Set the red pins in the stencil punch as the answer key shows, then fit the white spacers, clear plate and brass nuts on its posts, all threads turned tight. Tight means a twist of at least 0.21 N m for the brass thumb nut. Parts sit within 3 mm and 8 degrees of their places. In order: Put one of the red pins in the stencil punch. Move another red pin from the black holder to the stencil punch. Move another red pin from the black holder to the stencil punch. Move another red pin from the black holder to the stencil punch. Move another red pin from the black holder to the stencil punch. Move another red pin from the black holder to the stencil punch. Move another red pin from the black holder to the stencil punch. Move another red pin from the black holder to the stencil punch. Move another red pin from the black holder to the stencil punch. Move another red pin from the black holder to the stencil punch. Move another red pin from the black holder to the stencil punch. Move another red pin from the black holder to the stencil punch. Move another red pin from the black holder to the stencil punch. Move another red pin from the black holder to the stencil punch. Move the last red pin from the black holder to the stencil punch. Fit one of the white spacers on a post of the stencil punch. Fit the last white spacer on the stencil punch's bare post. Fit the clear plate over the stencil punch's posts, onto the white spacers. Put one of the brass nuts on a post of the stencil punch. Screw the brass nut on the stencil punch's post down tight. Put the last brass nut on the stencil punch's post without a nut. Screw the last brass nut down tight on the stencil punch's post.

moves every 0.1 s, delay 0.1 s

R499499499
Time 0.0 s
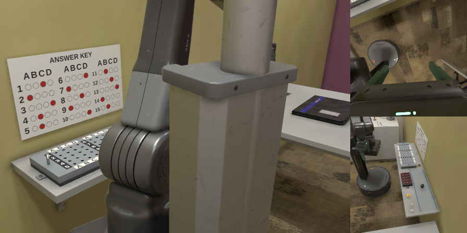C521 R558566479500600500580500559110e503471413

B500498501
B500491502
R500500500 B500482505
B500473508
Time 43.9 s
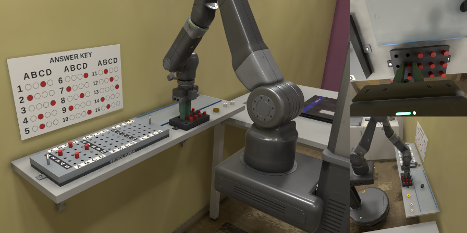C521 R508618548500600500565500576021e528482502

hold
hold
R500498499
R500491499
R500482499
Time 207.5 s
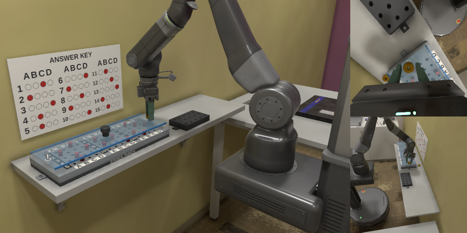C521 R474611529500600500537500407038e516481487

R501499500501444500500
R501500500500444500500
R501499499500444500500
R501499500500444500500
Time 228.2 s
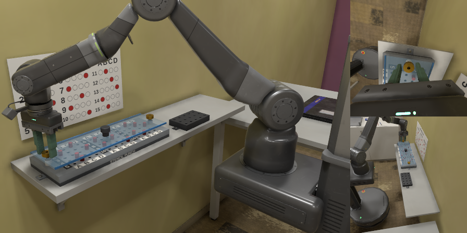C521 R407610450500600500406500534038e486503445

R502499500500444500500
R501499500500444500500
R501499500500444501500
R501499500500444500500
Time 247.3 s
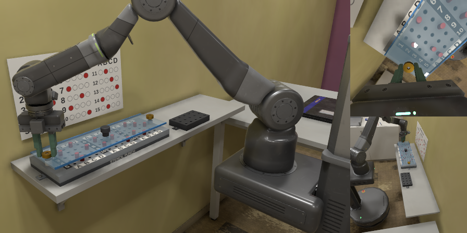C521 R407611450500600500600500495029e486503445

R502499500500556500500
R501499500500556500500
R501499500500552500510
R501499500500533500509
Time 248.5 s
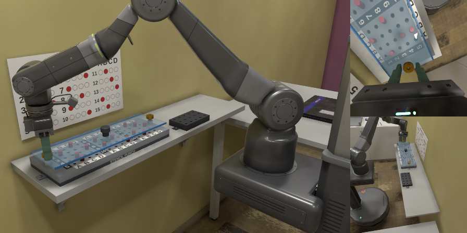C521 R407611450500600500551500414038e486503445

R501499500500444500500
R501499500500444500500
R501499500500444500500
R502499500500444500500
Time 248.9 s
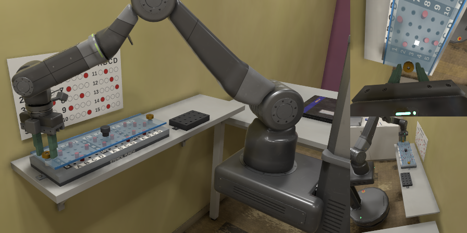C521 R407611450500600500597500477038e486503445

R502499500500444500500
R501499500500444500500
R501499501500445500500
R501499501500445500500
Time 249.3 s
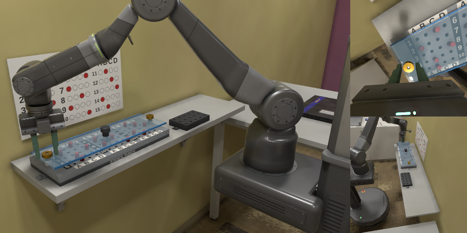C521 R407611450500600500583500556038e486503445

R502498500500444500500
R502498500500444500500
R501499500500444500500
R501500500500444500500
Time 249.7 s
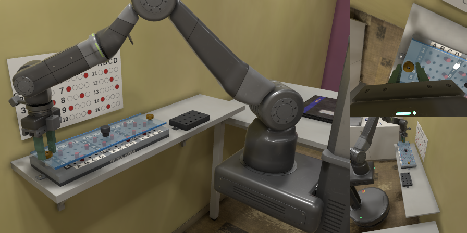C521 R407610450500600500516500599038e486503445

R501499500500444500500
R501499500500444500500
R501499500500444500500
R502499500500444500500
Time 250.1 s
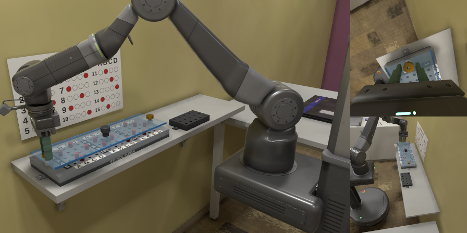C521 R407611450500600500438500579038e486503445

R502498500500444500500
R501499500500444500500
R501499500500444501500
R501499501500444501500
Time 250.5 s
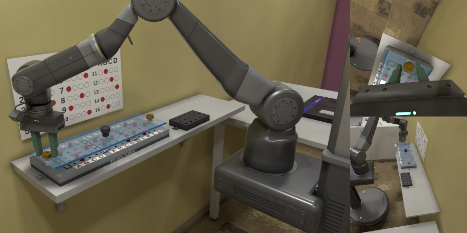C521 R407611450500600500400500508038e486503445

R501498501500444500500
R501499500500444500500
R501499500500444500500
R502499500500444500500
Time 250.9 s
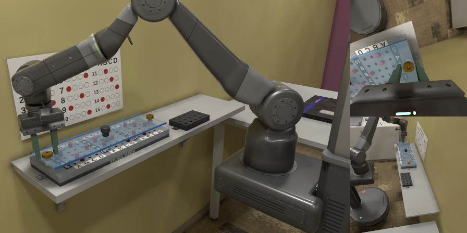C521 R407611450500600500426500432038e486503445

R502499500500448500500
R502499500500467501500
R501499500
hold
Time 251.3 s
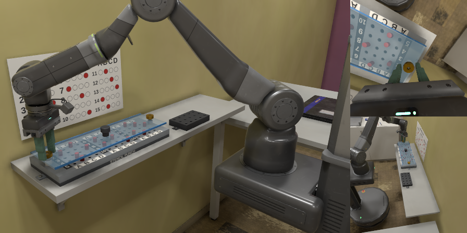C521 R407611450500600500486500401038e486503445

R501499500500500500478
hold
hold
hold
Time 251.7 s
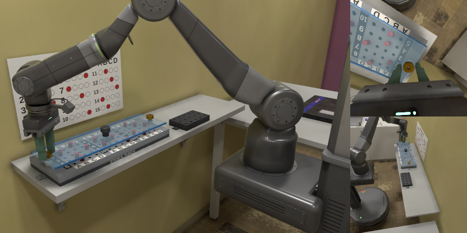C521 R407611450500600500488500401032e486503445

hold
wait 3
R501499500500523500500
R501499500500545500500
R501499500500554500500
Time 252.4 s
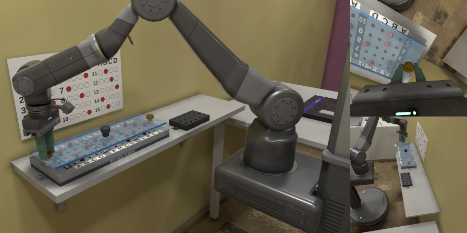C521 R407611450500600500476500403028e486503445

R501499500500554500500
R501499500500555500500
R501499500500555500500
R501499500500555500500
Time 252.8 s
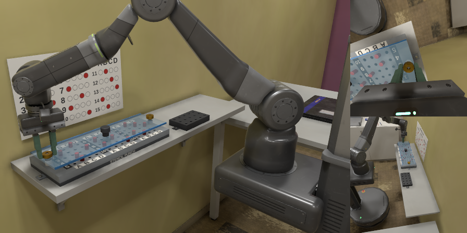C521 R407611450500600500414500450028e486503445

R501499500500555500500
R502499500500555500500
R502499500500555500500
R502499500500555500500
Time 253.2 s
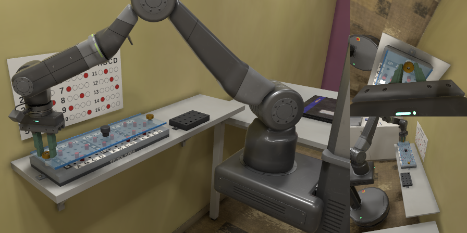C521 R407611450500600500404500528028e486503445

R502499500500555500500
R502499500500555500500
R502499500500555500500
R502499500500555500500
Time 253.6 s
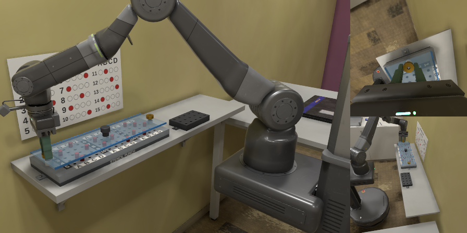C521 R407611450500600500454500589028e486503445

R502499500500555500500
R502499500500555500500
R502499500500555500500
R502499500500555500500
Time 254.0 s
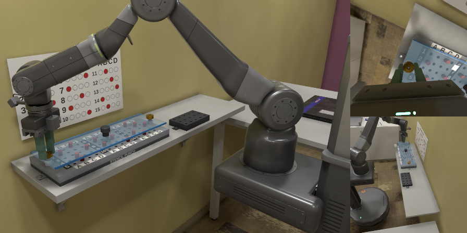C521 R407611450500600500532500595028e486503445

R502499500500555500500
R502499500500555500500
R502499500500553500500
R502499500500542500500
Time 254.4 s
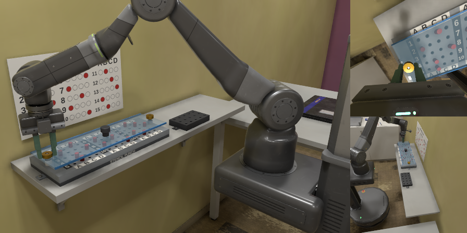C521 R407611450500600500591500542028e486503445

R502499500500530500500
R502499500500525500500
R502499500500524500500
R502499500500524500500
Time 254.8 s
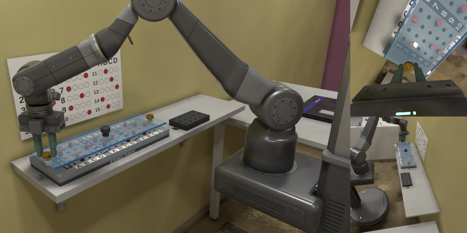C521 R407611450500600500600500492028e486503445

R502499500500524500500
R502499500500524500500
R501499500500523500500
R501499500500515500500
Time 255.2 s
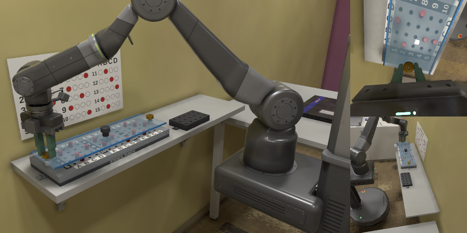C521 R407611450500600500591500459028e486503445

hold
hold
R502499500500502500515
hold
hold
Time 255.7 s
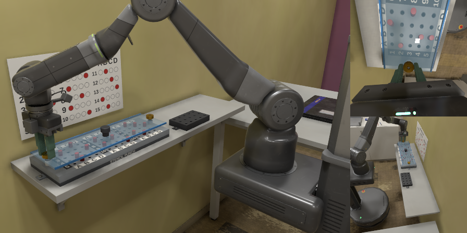C521 R407611450500600500586500449029e486503445

hold
R501498500
R501492500
R501483500
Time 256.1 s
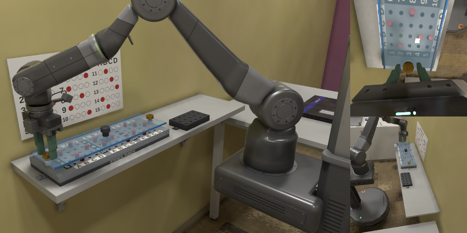C521 R407611450500600500585500447044e486503445

R503469499
R506459498
R513459495
R521468492
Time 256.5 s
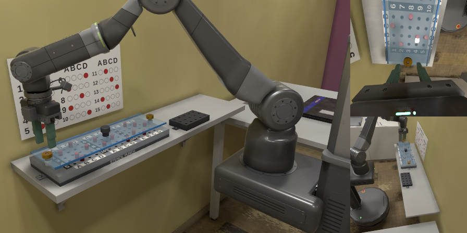C521 R408599450500600500585500447044e490498445

R529481489
R533491487
R529497488
R520499492
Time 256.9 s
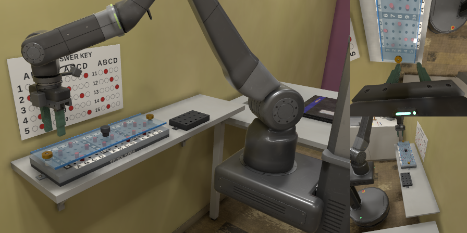C521 R418590445500600500585500447044e501488444

R511500497
R504499499
hold
hold
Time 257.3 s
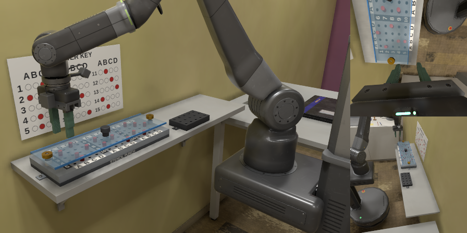C521 R424590443500600500585500447044e504485443

hold
hold
hold
hold
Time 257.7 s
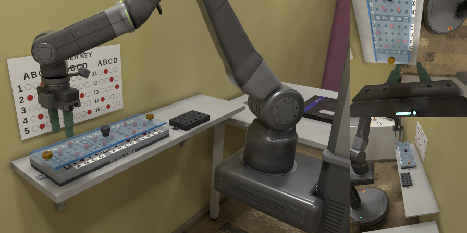C521 R423590443500600500585500447044e504486443

hold
hold
hold
hold
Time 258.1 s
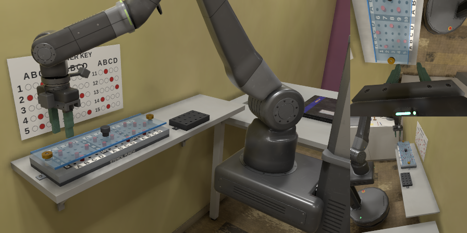C521 R423590443500600500585500447044e504486443

done
